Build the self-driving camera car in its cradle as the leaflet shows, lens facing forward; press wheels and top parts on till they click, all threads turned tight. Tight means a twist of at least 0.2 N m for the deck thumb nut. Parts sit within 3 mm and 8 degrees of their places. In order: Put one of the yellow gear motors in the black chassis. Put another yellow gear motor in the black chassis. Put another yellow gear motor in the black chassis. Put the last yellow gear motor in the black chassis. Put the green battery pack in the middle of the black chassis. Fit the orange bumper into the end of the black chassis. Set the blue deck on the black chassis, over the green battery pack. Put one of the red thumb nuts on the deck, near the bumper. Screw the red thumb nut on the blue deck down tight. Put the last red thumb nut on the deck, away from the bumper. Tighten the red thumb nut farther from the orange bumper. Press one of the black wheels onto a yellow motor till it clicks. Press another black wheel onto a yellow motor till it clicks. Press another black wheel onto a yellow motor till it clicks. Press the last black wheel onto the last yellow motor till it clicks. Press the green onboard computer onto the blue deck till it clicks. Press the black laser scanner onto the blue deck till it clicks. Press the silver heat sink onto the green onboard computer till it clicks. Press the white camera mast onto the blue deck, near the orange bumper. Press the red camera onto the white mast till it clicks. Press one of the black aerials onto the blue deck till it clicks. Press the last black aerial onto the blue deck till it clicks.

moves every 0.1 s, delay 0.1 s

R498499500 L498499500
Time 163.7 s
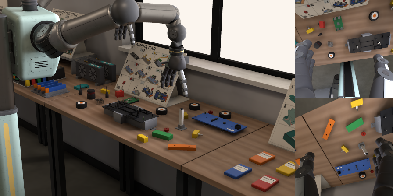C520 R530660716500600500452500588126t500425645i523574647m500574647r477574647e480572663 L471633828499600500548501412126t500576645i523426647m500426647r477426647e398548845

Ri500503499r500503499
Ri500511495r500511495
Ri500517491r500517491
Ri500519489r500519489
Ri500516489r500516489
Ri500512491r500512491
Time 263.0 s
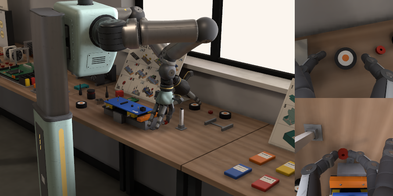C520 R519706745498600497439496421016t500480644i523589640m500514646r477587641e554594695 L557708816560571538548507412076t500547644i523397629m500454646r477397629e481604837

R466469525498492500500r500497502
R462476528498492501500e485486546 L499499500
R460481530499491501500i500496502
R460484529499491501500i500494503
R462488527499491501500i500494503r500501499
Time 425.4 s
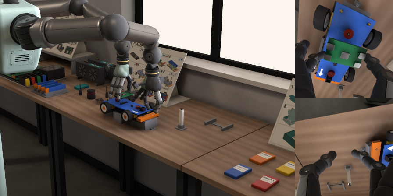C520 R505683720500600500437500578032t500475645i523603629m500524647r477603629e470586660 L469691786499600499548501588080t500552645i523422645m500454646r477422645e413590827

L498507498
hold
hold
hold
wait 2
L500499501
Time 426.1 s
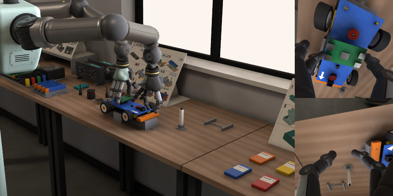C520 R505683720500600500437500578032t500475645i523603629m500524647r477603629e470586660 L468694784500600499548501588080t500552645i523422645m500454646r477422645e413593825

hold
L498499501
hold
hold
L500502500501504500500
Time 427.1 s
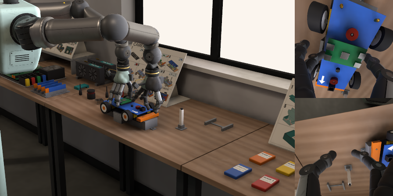C520 R505683720500600500437500578032t500475645i523603629m500524647r477603629e470586660 L469697784499600500554501584080t500552645i523422645m500454646r477422645e414594824

hold
L498504500
L498509500
L498512501
L498515501
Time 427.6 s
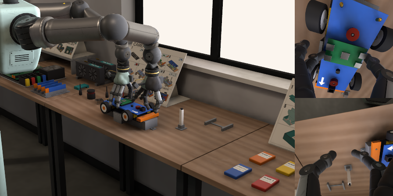C520 R505683720500600500437500578032t500475645i523603629m500524647r477603629e470586660 L469698784499600500554500584079t500551645i523422645m500455646r477422645e414595823

L498515501
L498513501
L498508501
L498503501
L498498501
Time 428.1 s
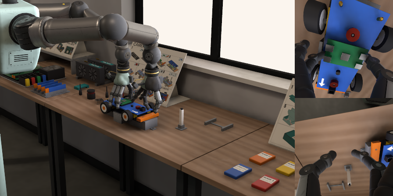C520 R505683720500600500437500578032t500475645i523603629m500524647r477603629e470586661 L469699784499600499555501583079t500551645i523422645m500455645r477422645e414596823

L498495501
L498495501
hold
hold
hold
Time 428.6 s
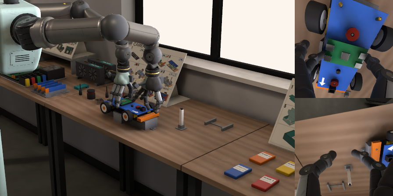C520 R505683720500600500437500578032t500475645i523603629m500524647r477603629e470586660 L469698784499600500555501583079t500551645i523422645m500455646r477422645e414595823

L498496501
L498495501
hold
hold
hold
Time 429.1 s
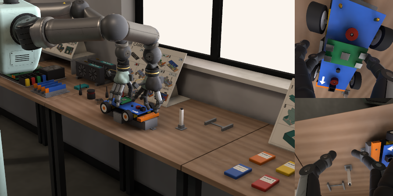C520 R505683720500600500437500578032t500475645i523603629m500524647r477603629e470586660 L469697785499600500555501584079t500551645i523422645m500455646r477422645e414594824

hold
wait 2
L498500500
hold
hold
L499499500
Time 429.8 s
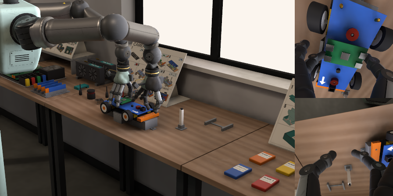C520 R505683720500600500437500578032t500475645i523603629m500524647r477603629e470586660 L469697784499600500554501584079t500551645i523422645m500455646r477422645e414595824

hold
Lt500470496m500543489
Lt500490500m500515499
L498499500500501500500t500501500m500500501
hold
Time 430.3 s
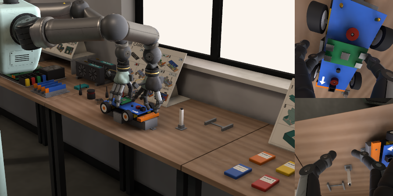C520 R505683720500600500437500578032t500475645i523603629m500524647r477603629e470586660 L469697784499600500555501584081t500552645i523422645m500454646r477422645e414595823

L498500500500499500500m500501500
Lt500501500m500501499
L499499501500500499500t500502500m500499499
L499499501500499499500t500508501i500492496m500492500r500492496
L499499501500497500500t500511500i500486492m500487500r500486492
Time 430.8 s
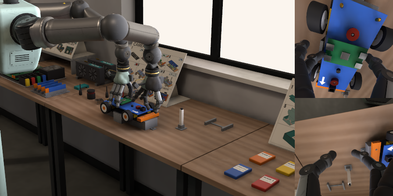C520 R505683720500600500437500578032t500475645i523603629m500524647r477603629e470586660 L469698784500600500554500584086t500555645i523422645m500451646r477422645e414595823

L499499501500496500500t500508500i500486492m500491501r500486492
L499499501500496500500t500503499i500487492m500496500r500487491
Lt500499499i500491494m500501500r500490493
Li500492494m500501500r500492494
Lt500498500i500494495r500494495
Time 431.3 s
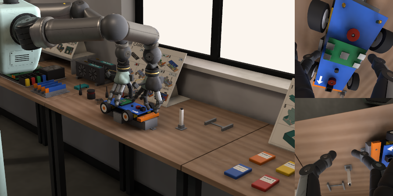C520 R505683720500600500437500578032t500475645i523603629m500524647r477603629e470586660 L469698785499600500550500587103t500563645i523403634m500442646r477402633e414595824

Lt500497500i500495496
Lt500499500m500502500
Lt500496500m500506500
L498499501500501500500t500495500
Lm500506500
L499499500500499500500m500506500
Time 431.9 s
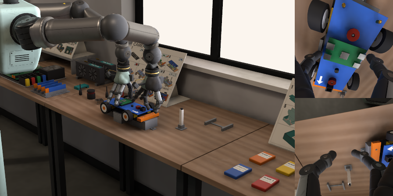C520 R505683720500600500437500578032t500475645i523603629m500524647r477603629e470586660 L469698785499600500550500587095t500559645i523397629m500446646r477398629e414595824

L499499500500499500500t500497500m500506500
L498499500500501500500t500497500m500506500
Lt500496500m500501500
L499499501500499500500t500495500
Lt500487501i500502501m500521499r500502502
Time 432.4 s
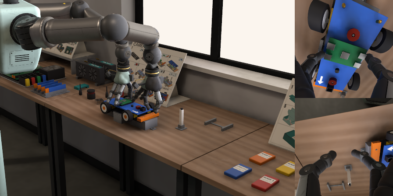C520 R505683720500600500437500578032t500475645i523603629m500524647r477603629e470586660 L469698784499600500550500586086t500555645i523397629m500452646r477398629e414595823

Lt500474499i500504504m500543492r500505504
Lt500463495i500506505m500557481r500506505
Lt500463494i500506505r500506505
Lt500460493i500506505m500556480r500506505
L498496501i500506505r500507505
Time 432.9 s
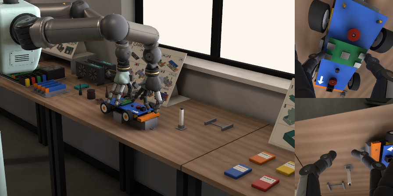C520 R505683720500600500437500578032t500475645i523603629m500524647r477603629e470586660 L469698784499600500550501587080t500552645i523403634m500455647r477403634e414595823

L498491501i500507505r500507504
L498490501r500507504
Lr500507504
Li500503502r500507504
Li500503502r500507504
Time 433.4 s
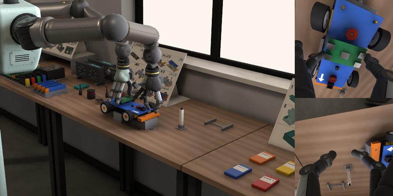C520 R505683720500600500437500578032t500475645i523603629m500524647r477603629e470586660 L469695785499600500550500587080t500552645i523411640m500454647r477413640e414594824

Lr500507503
L499501499500501500500
L500502499500503500500
L500504499501503500500
L499506500
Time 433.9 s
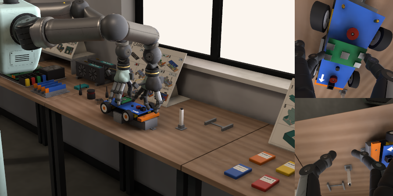C520 R505683720500600500437500578032t500475645i523603629m500524647r477603629e470586660 L470696784499600500551501586080t500552645i523414642m500454647r477423645e414594823

L498504500
L498501500
hold
hold
L499500500500501500500t500474497m500539491
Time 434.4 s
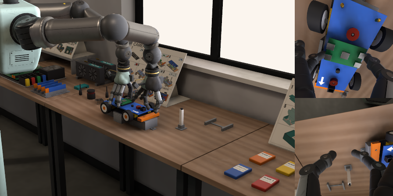C520 R505683720500600500437500578032t500475645i523603629m500524647r477603629e470586660 L469698784499600501552500585080t500552645i523414642m500455647r477423645e415595822

Lt500494500m500510500
Lt500501500m500500501
Lm500499500
Lt500500501
Lt500500501m500501500
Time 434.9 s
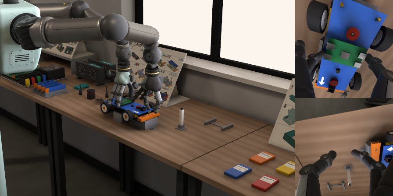C520 R505683720500600500437500578032t500475645i523603629m500524647r477603629e470586660 L470698784498600501553500585085t500554645i523414642m500452647r477423645e415595822

L498500501499498499500t500503500i500499499m500497500r500498499
L498499501499496499500t500509500i500493495m500490500r500489495e500498502
L499495502500496499500t500510500i500491493m500489500r500483491
L499491502500497499500t500506500i500489492m500493500
L498491501499498499500t500501500i500490492m500498500r500487491
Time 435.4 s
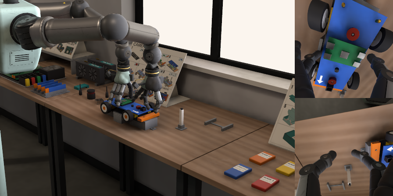C520 R505683720500600500437500578032t500475645i523603629m500524647r477603629e470586660 L470697784500600500549500587102t500562645i523408637m500442647r477410639e414594823

L499491501i500492494r500490492
L499494500t500498500i500495496
Lt500497500
Lr500498498
Li500499499
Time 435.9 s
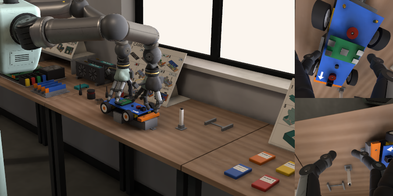C520 R505683720500600500437500578032t500475645i523603629m500524647r477603629e470586660 L470694784500600500548500588101t500561646i523399631m500442647r477398630e414593824

Lm500501500
Lt500497500m500504500
L498499501500501500500t500493500m500508500
L499499501500500500500t500490500m500510500
Lt500490500m500511500
L498500500m500504500
Lt500494500m500504500
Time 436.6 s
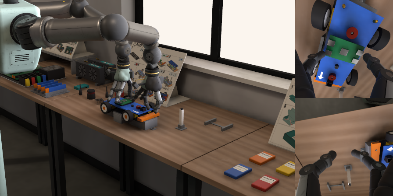C520 R505683720500600500437500578032t500475645i523603629m500524647r477603629e470586660 L470694785500600500548500588080t500551646i523399631m500453647r477398629e414593824

Lt500500499m500501500
Lt500496500i500500499m500516499r500502502
Lt500502500i500498498m500501500r500499500
L499500500t500499500m500499500
L499503501t500497499m500506499
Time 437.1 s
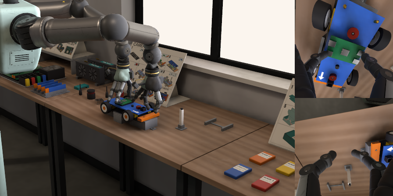C520 R505683720500600500437500578032t500475645i523603629m500524647r477603629e470586660 L470694784500600500548500588073t500548645i523401632m500458647r477397629e414593824

L499506501t500490499i500500499m500517498r500503503
L499509501t500483499i500504503m500528495r500506505
L499511501t500485499i500506505m500527496r500508506
L499514502t500491500i500505504m500520498r500508506
L500517503t500495500i500503502m500514499r500505504
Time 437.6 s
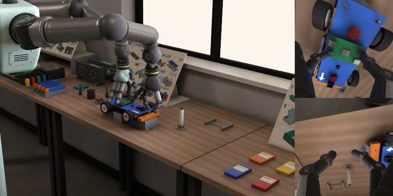C520 R504683719500600500437500578032t500475645i523603629m500524647r477603629e470586660 L469695784500600499548501588067t500544645i523407637m500459646r477407637e414594824

L500518503t500498500i500503502m500510500
L499517502501500500500t500500501i500501501m500508501
L499511502t500502501m500507502r500498498
L499505502501499501500t500502501i500497498m500505502r500496497
L499500502t500503501i500496497m500504502
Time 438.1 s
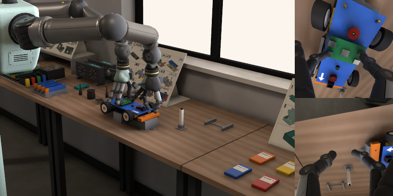C520 R505684719500600500437500578032t500475645i523603629m500524647r477603629e470586661 L470695784500600499548501587068t500544645i523410639m500458645r477410639e414594824

L499496502i500494495m500503501r500498498
Lt500504500i500494495r500498498
L498497501i500494495m500503500r500497498
Lt500501500m500506500r500496497
Lt500498500i500494495m500499500r500492493
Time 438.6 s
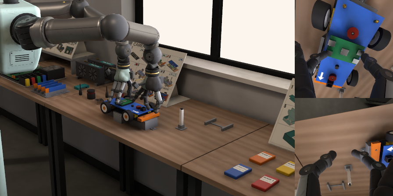C520 R505683720500600500437500578032t500475645i523603629m500524647r477603629e470586660 L470694785500600500548500588071t500547645i523406636m500459647r477405635e414593824

Lt500499500i500496497m500495500
Lt500504500i500495496m500491500
L498499500500501499500t500508500m500490500
L498499500500500499500t500511500i500496496m500489500
L499499501t500511500i500496497m500490500
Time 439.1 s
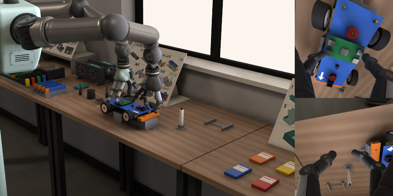C520 R505683720500600500437500578032t500475645i523603629m500524647r477603629e470586660 L470694784500600500548500588082t500551645i523401632m500451647r477398629e414593824

hold
L498499500500501500500
L498499500500500500500
L499500500
L499504500
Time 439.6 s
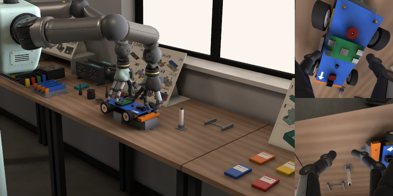C520 R505683720500600500437500578032t500475645i523603629m500524647r477603629e470586660 L470694785500600500548500588099t500559645i523398629m500443647r477398629e414593824

L498507501
L498508501
L499507501
L499504500
hold
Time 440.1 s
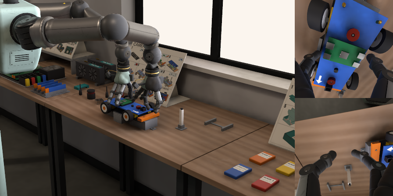C520 R505683720500600500437500578032t500475645i523603629m500524647r477603629e470586660 L470698785500600500548500588099t500560645i523397629m500443647r477398629e414595824

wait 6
Lt500495500m500503500
L498498501500501500500t500494500m500504500
L498498501500500500500m500505500
Lm500505500
Lm500505500
